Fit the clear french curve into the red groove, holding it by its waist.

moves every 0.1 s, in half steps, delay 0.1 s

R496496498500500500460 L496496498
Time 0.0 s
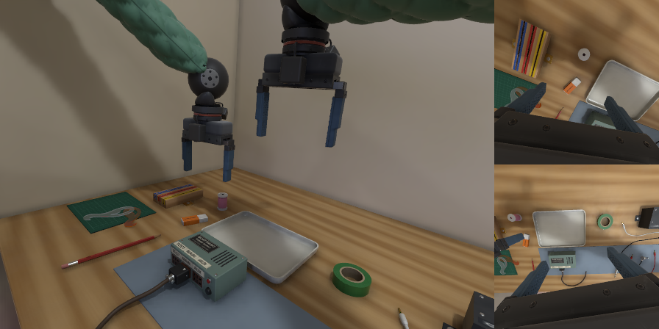C516 R520517355500600500585500448110e556482235 L478548395500600500585500448110e381414364

R485500503500502500460 L500488507e505534511
R466504510501504497460 L507476522e494546520
R441510519501508494460 L513464539e486564530
R418514527501510494460 L519452555e482580535
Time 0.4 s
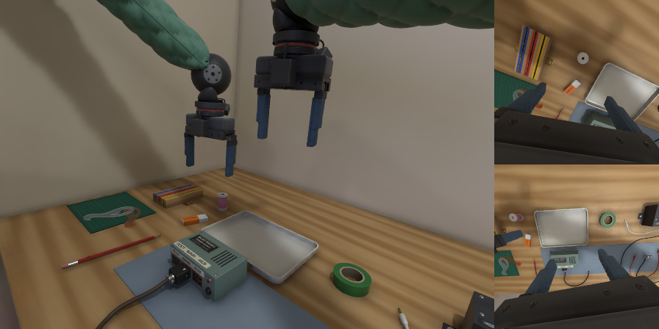C516 R514518357502600500583499445064e555483239 L481543399500600500585500448110e377418367

R404520532501512494460 L523442564e485592536
R513492494500498500480 L496500505
R553482479 L499494506
R531490489 L495500503
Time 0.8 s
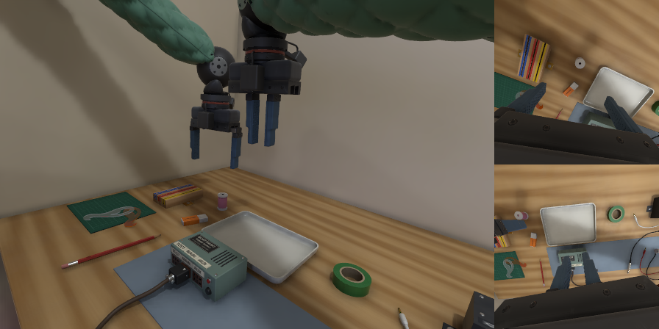C516 R512518357503600501582498443022e554483240 L481541401500600500585500448110e376419368

R488500508 L493500504
R498494501 L497498499
R499496498500500500500 L496498501
Le526512493
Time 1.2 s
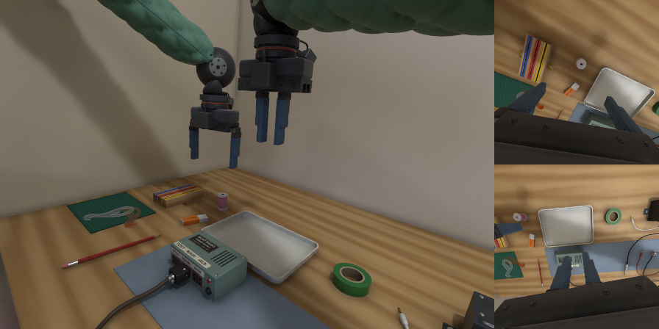C516 R511519358502600501583498444022e554483241 L481541401500600500585500448110e376420368

R497498499 L494498502e533504488
Le533506488
hold
hold
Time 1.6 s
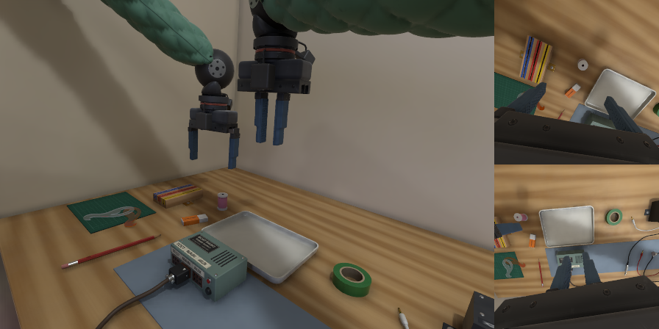C516 R510519358502600500583498444022e554483241 L481542402500600500585500448110e379416366

R498494497 L499494496
hold
L496498501
R496498501 L501496504
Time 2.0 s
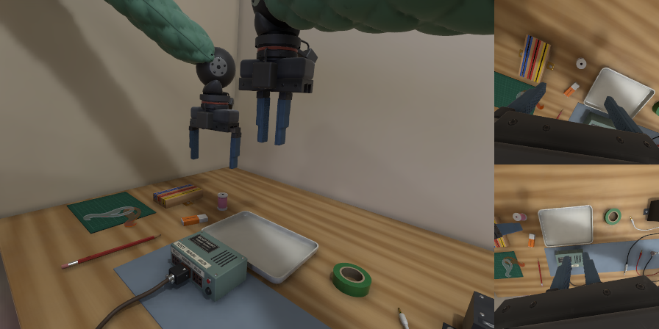C516 R511519358502600501583498444022e554483241 L481541401500600500585500448110e379416366

L514488510
L530480516503502501500
L544472527504504499500
L555466533
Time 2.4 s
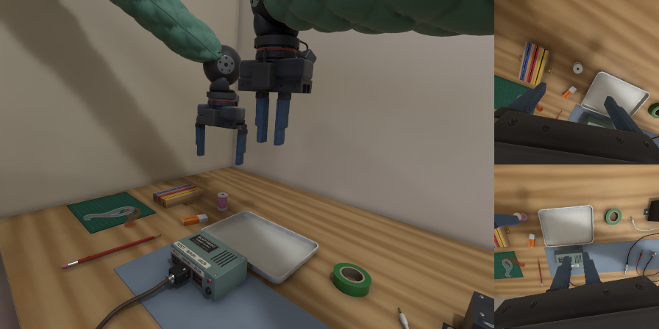C516 R511519358502600500583498444022e554483240 L488538405500600501585501447110e383418365

L561460539504502499500e554568496
L560458537e559572492
L557456537e562574488
L552454536e565576486
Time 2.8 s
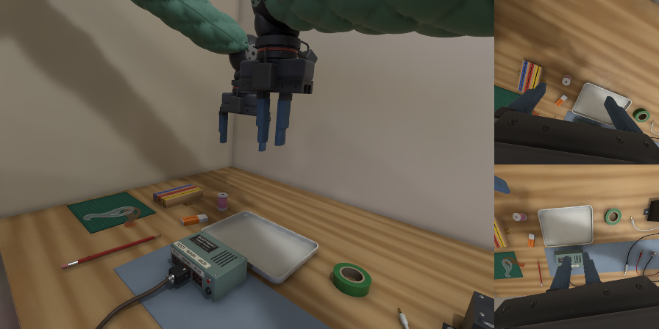C516 R511519358502600500583498444022e554483240 L502529414500600503584502446110e392427363

L543458529500498500500e565576482
L534464526497498499500e562576478
L525470520497498499500e560572478
L514476517e552566481
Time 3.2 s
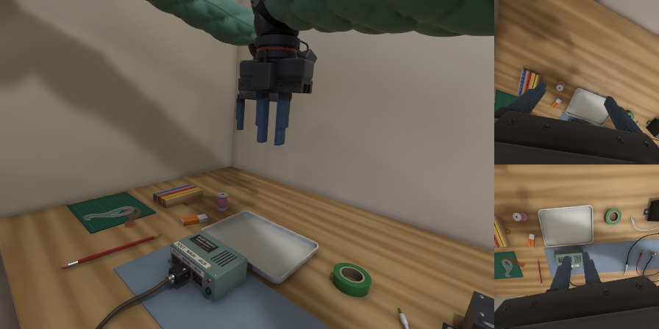C516 R511519357502600500583498444022e554483240 L510522420499600501585501447110e399435361

R496496501 L507484510499498498500
L502488506
hold
L496496498500500500500
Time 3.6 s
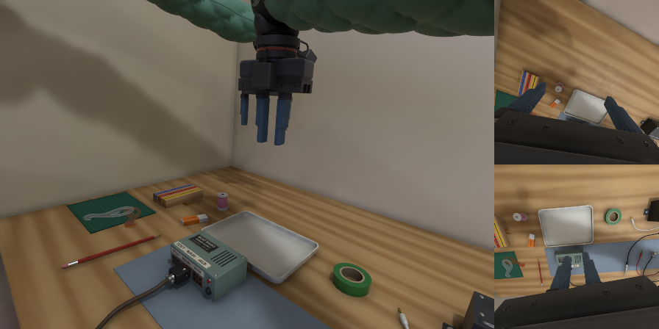C516 R511519358502600500583498444022e554483240 L512520422500600500585500448110e401437360

hold
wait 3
L493496497
L492494498
hold
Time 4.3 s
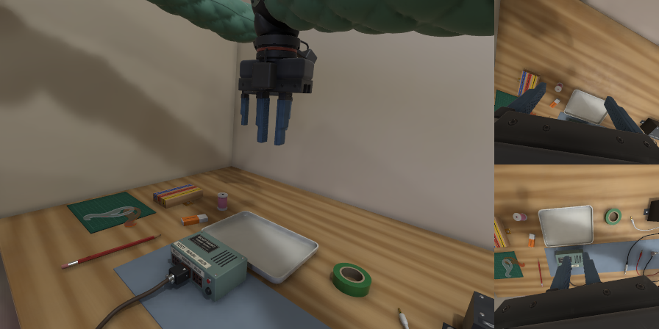C516 R511519358502600500583498444022e554483240 L512520422500600500585500448110e401437360

hold
hold
R478504495501504497500
R456512491501510494500
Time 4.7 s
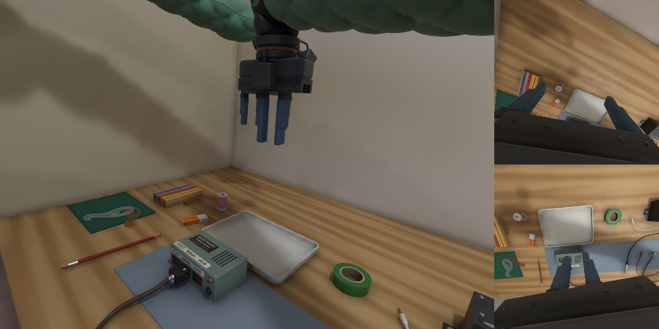C516 R509519357503600501582498443022e554483241 L512520422500600500585500448110e401437360

R430522491502516492500
R413526495502520492500
R406530502502520492500
R406528509503520491500
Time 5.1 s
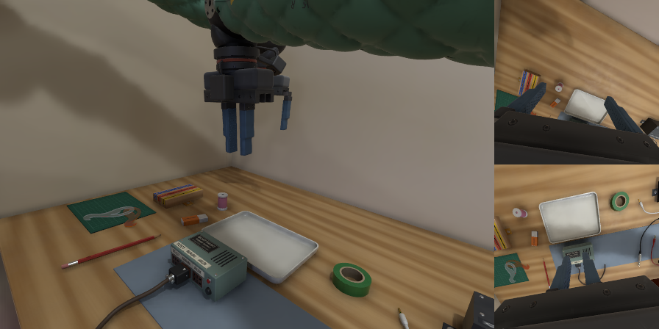C516 R492525357509600501573494432022e550487248 L512519422500600500585500448110e401437360

R407528515503520491500e464490566
R405530519503518491500e460484571
R408528524505518492500
R408530527505518492500
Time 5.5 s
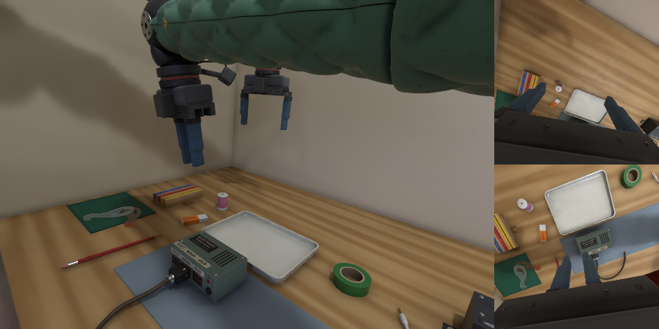C516 R473532361516599502562491422022e542486261 L512520422500600500585500448110e401437360

R410528530505518492500
R411528532505518492500e443490573
R412532533505518492500e434484579
R416530536506518491500
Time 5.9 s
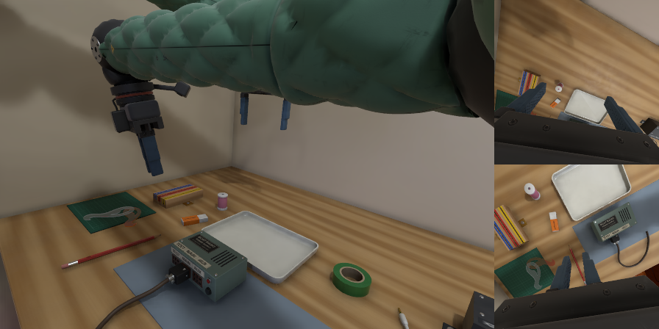C516 R454540368523597502550490414022e529485277 L512520422500600500585500448110e401437360

R414534537506518491500
R418534539506518491500
R418540539507518493500
R419542541509520492500
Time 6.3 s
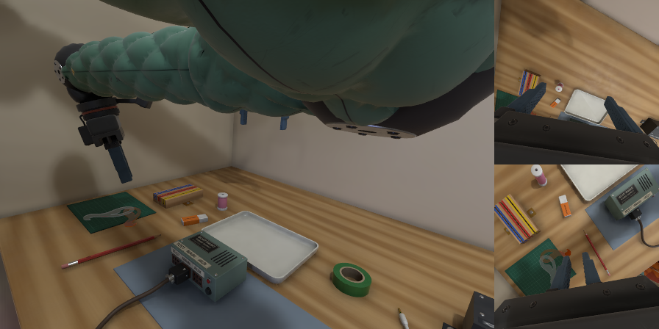C516 R436548377530595503537491407022e513489291 L512520422500600500585500448110e401437360

R422546539510522489500
R433548536511522488500e412538545
R443550530512522490500
R459548522511520491500
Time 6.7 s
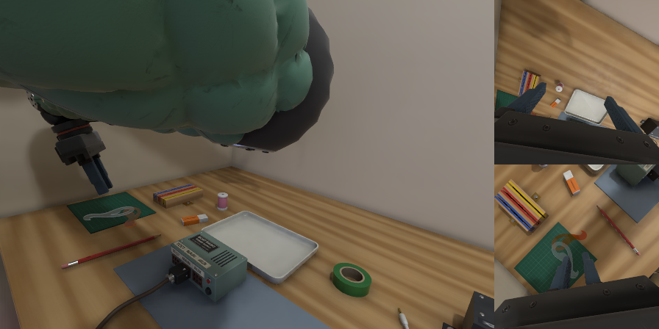C516 R421559386538592504520496402022e495496301 L511520422500600500585500448110e401437360

R476540511509516492500
R488530503507510496500
R497514499
hold
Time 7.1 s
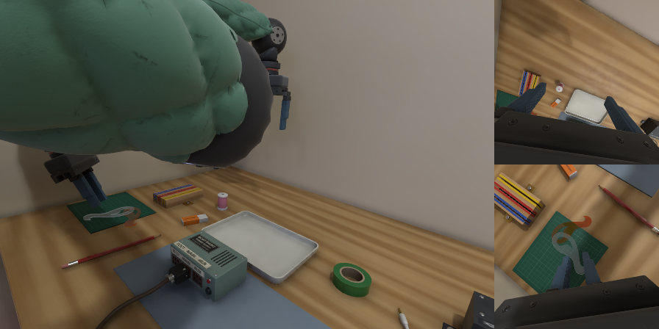C516 R417567388542591504511500401022e489499303 L511520422500600500585500448110e401437360

R501496497
hold
hold
hold
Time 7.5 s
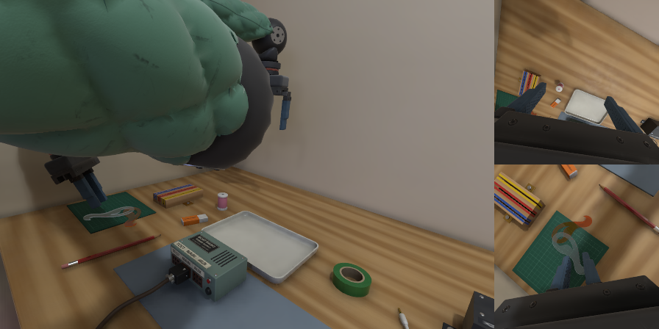C516 R417567388542591504511500401022e489499303 L511520422500600500585500448110e401437360

R499496496
R501494494
hold
hold
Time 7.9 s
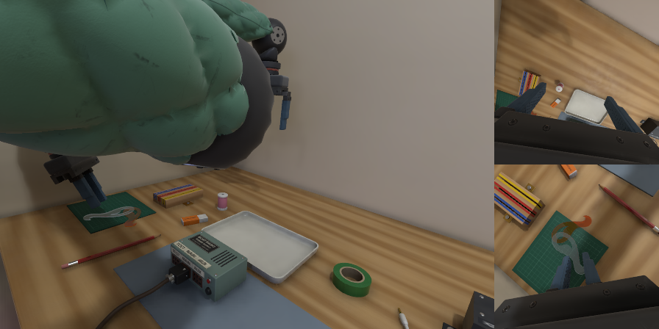C516 R417566388542591505511500401022e489499303 L511520422500600500585500448110e401437360

hold
R497508499501500497500
R497518502502502496500
R497522502501502497500
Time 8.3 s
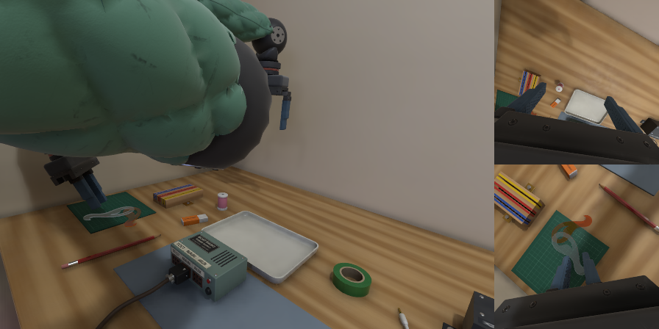C516 R417569388543590505511500401022e487500304 L511520422500600500585500448110e401437360

R497520502501500497500
R500516500501500497500
R501510497
R501506497
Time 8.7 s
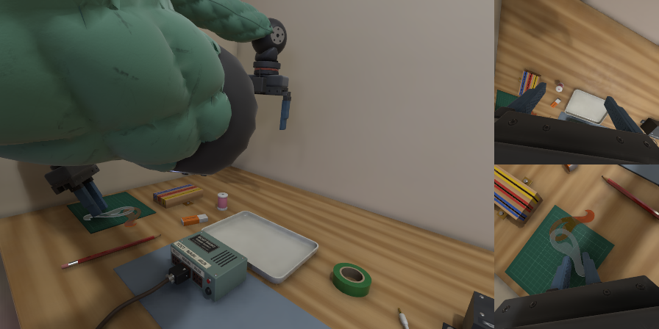C516 R417573389545589504510500401022e485502304 L511520422500600500585500448110e401437360

R501502497
R501500497
hold
hold
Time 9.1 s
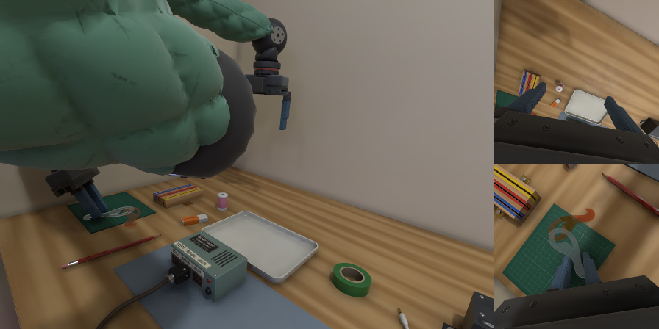C516 R417574389545589505510500401022e485502304 L511520422500600500585500448110e401437360

hold
R501496497500500500496
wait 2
R499496496500500500496
hold
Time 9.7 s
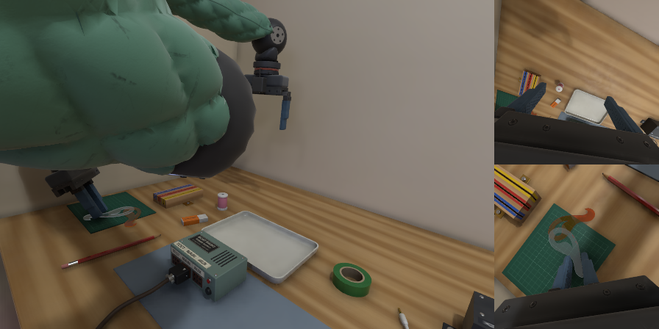C516 R417574389545589504510500401014e485502304 L511520422500600500585500448110e401437360

R501496497500500500496
hold
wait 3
R501494497
R501492497
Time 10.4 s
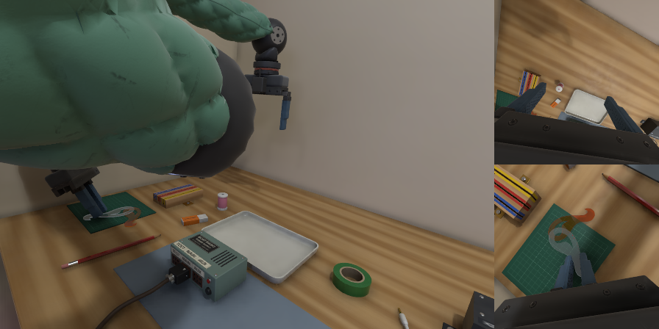C516 R417574389545589504510499401014e485502304 L511520422500600500585500448110e401437360

R501486497501500502506
R501480497
R501476497
R499474496
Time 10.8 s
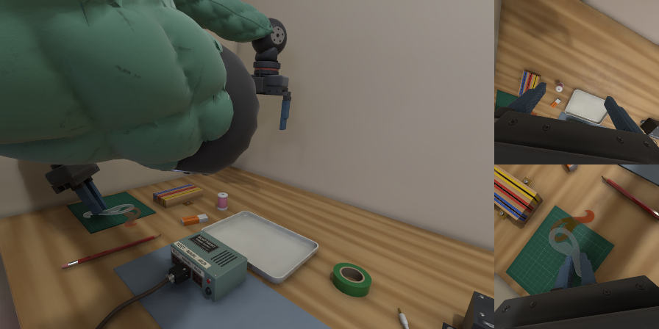C516 R417571389544590505510500401014e486500304 L511520422500600500585500448110e401437360

R499480496
hold
hold
hold
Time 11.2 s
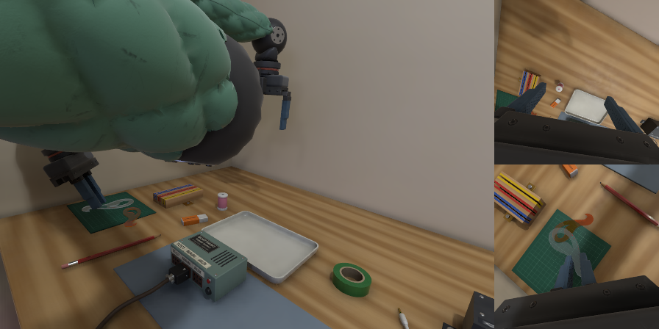C516 R417568389544590505510500401014e487499304 L511520422500600500585500448110e401437360

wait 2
R503482498508500505500e510508493
R508466502517502511500e531508482
R519458511529504522500
R533454521540506531500
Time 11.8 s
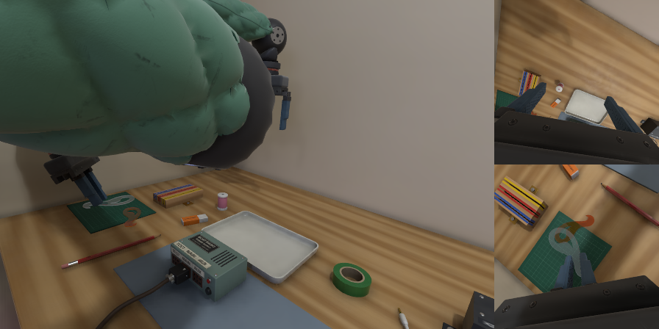C516 R418564390539591512509509401014e494499300 L511520422500600500585500448110e401437360

R547456532544506538500
R554460539543504541500
R561468546542504542500
R565472553540504543500
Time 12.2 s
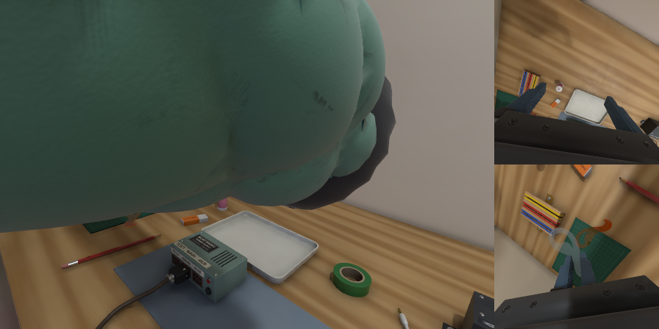C516 R428555398514591540498541409014e513504286 L511520422500600500585500448110e401437360

R565480556537504545500
R569486558536504548500
R564494554533502548500 L495496496
R560498552533500550500
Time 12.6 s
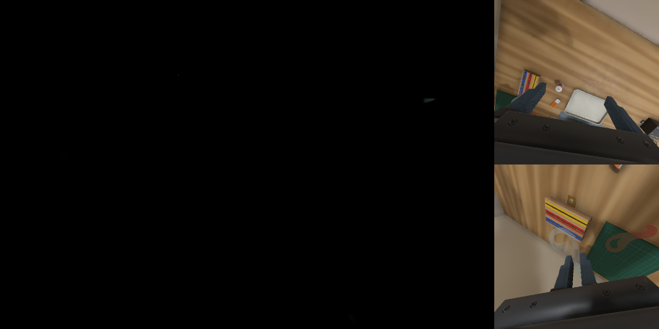C516 R443552410486577562477559422014e523516270 L512520422500600500585500448110e401437360

R551504545531498551500
R546510542528498551500
R531512530524496544500
R520516520520496537500
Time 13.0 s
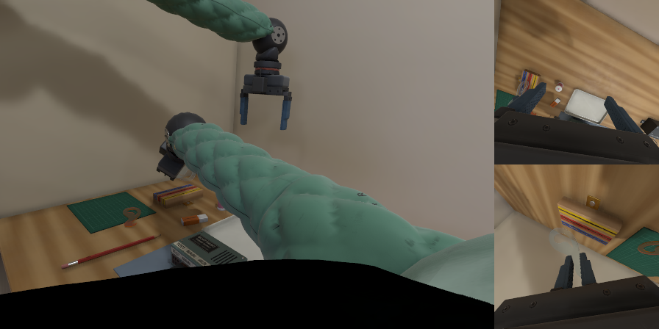C516 R454553420460552576455561435014e525527260 L512520422500600500585500448110e401437360

R508514509514498529500
R501510504510498520500 L496496498
R498504501
R496500498501500502500
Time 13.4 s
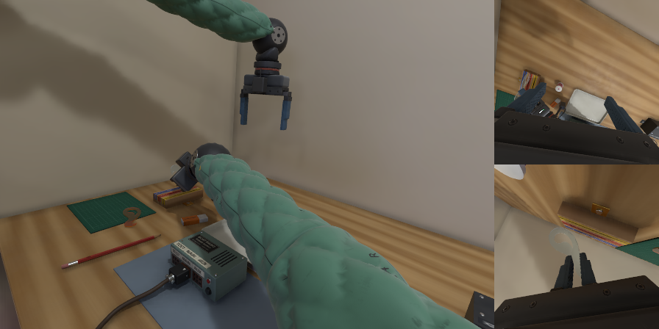C516 R457556422450536579445558439014e523533258 L512520422500600500585500448110e401437360

hold
hold
hold
R492500498
R489504498500500500500
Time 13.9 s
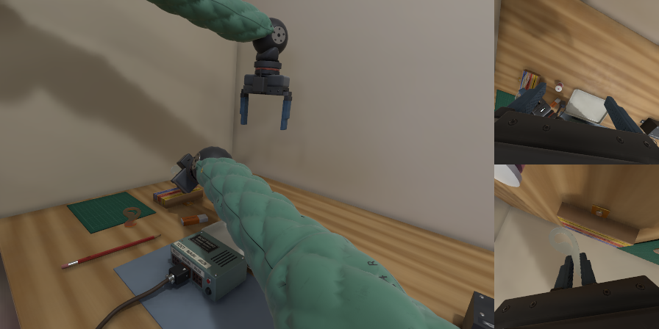C516 R457557422450536579445558439014e523533257 L512520422500600500585500448110e401437360

R488506496
R492504495
R496500498
R497500499
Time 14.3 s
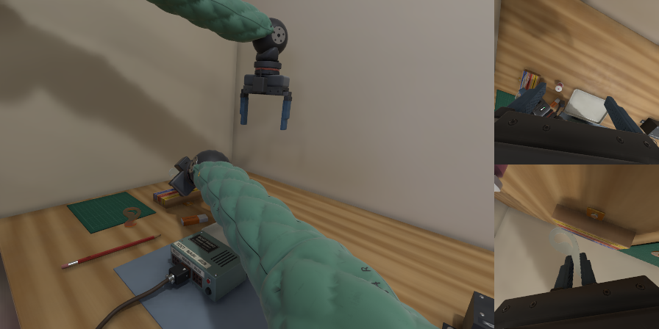C516 R456558422450535579445557439014e522534257 L512520422500600500585500448110e401437360

R496502498
R496502498
R496502498
R496494498500500500500 L493496497
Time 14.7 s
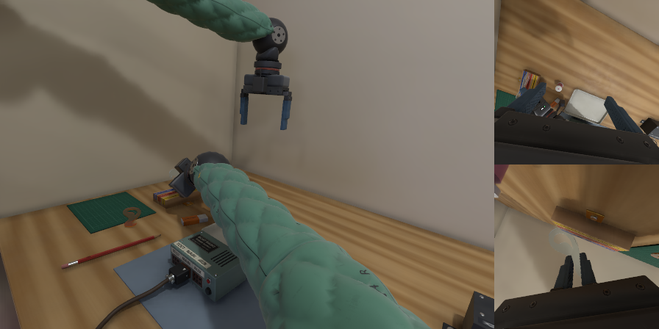C516 R456559422450535579445558440014e522534257 L512519422500600500585500448110e401437360

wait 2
L496496498
hold
L496496498
hold
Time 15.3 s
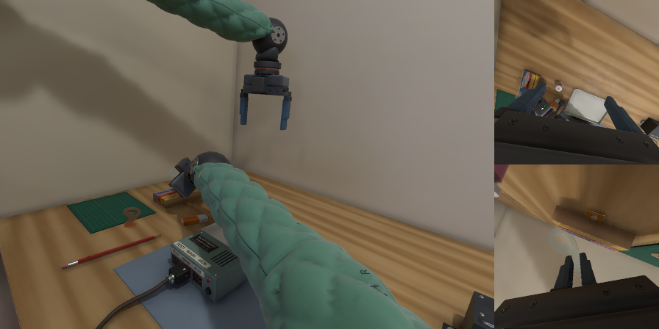C516 R456559422450535579445558440014e522534257 L512519421500600500585500448110e401437361

hold
R498498497
hold
R496500498
R496500498
R496502498
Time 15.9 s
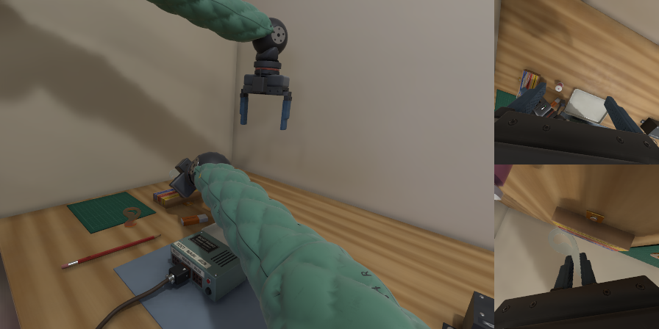C516 R456560422450535579445557440014e522535257 L512520421500600500585500448110e401437360

R496504498
R494506499
R496508498
R496506498
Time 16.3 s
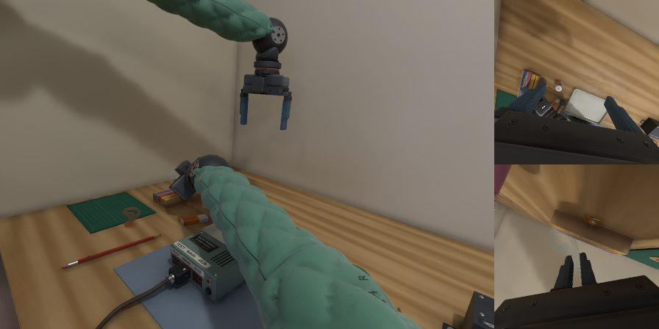C516 R456561422450535579445558440014e521536257 L512520421500600500585500448110e401437360

R496504498
hold
R496500498
hold
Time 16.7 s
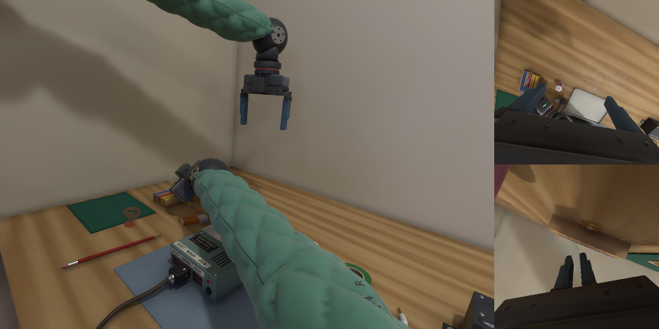C516 R456563422450535579445557440014e521536257 L512520421500600500585500448110e401437361

hold
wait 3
R494496499
R492496498
hold
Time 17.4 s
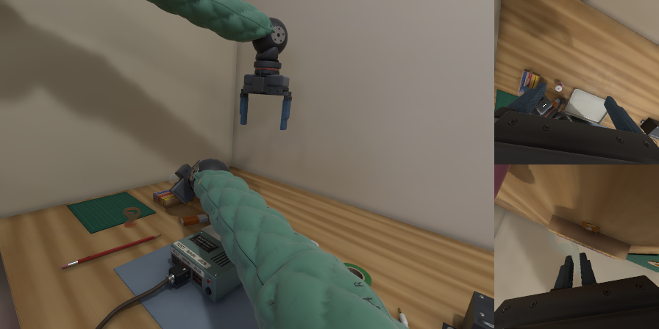C516 R456563422450535579445557440014e521536257 L512520421500600500585500448110e401437361

hold
R496496498500500500522
hold
hold
